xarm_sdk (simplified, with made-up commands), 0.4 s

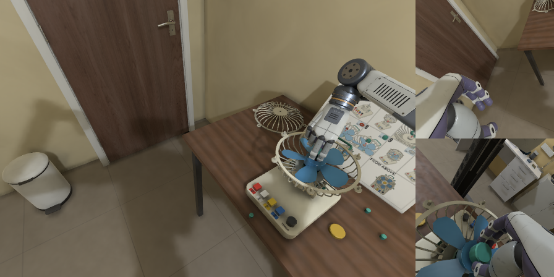R 585 -237 194, 0 0 -100, -84 54 0, 26, tips 15 25 124, 24 65 126, 6 66 125, -10 40 61, -21 40 55. L 280 450 426, 0 -1 -100, -100 0 0, 26, tips 15 -26 124, 24 -67 126, 6 -67 125, -10 -40 66, -22 -39 59. Base. Head 10 44. Camera 131 15 638, 71 13 -69, 17 -98 0
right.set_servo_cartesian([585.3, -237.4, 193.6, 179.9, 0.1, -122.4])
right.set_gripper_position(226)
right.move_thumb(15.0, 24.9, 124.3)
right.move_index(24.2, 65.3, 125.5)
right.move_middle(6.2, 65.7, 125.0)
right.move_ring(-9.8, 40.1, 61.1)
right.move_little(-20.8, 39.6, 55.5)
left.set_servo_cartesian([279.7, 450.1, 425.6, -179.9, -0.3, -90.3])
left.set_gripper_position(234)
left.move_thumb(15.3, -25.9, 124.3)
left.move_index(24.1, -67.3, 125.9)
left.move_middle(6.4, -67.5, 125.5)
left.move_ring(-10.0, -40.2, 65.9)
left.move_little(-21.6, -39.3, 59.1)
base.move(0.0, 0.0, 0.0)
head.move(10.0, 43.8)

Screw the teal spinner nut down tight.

right.set_servo_cartesian([585.5, -238.3, 192.6, 179.9, 0.0, -143.7])
right.set_gripper_position(93)
right.move_thumb(15.8, 40.4, 120.4)
right.move_index(22.8, 56.3, 123.2)
right.move_middle(6.0, 57.3, 122.1)
right.move_ring(-9.7, 41.0, 57.3)
right.move_little(-21.0, 40.6, 52.8)
left.set_servo_cartesian([280.0, 449.9, 425.6, -179.9, -0.3, -90.3])
left.set_gripper_position(239)
left.move_thumb(15.3, -26.0, 124.3)
left.move_middle(6.3, -67.9, 125.4)
left.move_ring(-10.0, -40.2, 65.8)
left.move_little(-21.4, -39.3, 59.2)
